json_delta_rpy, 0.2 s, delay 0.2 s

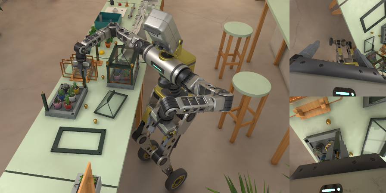R 355 -478 149, 0 1 -100, -70 72 0, 16. L 419 375 382, 0 -26 -97, 0 -97 26, 110. Base. Camera 994 979 1315, -48 -58 -66, -79 61 4

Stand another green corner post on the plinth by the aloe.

{"right": {"position": {"x": 0.0, "y": 0.0, "z": 2.0}, "grip": 0.27}}
